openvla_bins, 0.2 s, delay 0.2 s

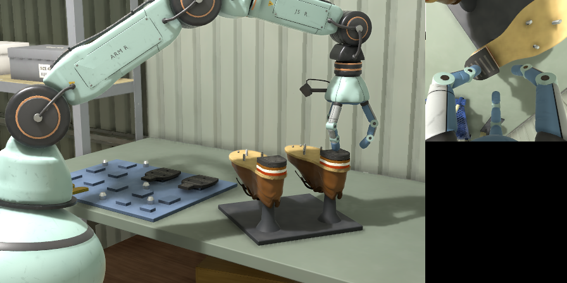R 296 0 1399, 1 97 22, 65 -18 74, 63, tips 0 -39 146, 34 19 146, -34 19 146. Base. Camera 1295, -1 -97 -23

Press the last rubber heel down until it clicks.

128 128 128 128 128 128 113 128 128 128 128 128 128 128 128 128 128 128 128
